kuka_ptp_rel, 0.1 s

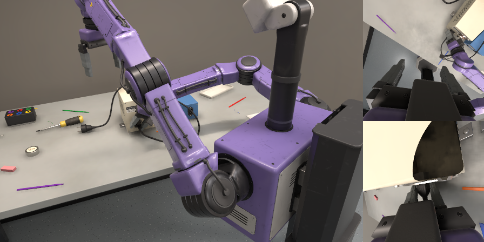R joints 107 15 71 81 -85 -60 122, 647 37 47, 57 25 -78, -35 -78 -51, 34. L joints 143 0 20 29 51 -152 75, 556 188 356, 0 0 -100, 0 -100 0, 94. Torso joints 591. Base. Camera -250 614 647, 64 -59 -49, -69 -72 -4

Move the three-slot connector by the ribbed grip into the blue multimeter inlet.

R: PTP_REL {A1 0.06, A2 -0.28, A3 0.00, A4 -0.32, A5 0.45, A6 -0.40, A7 -0.22}
R: GRIP(0.4)
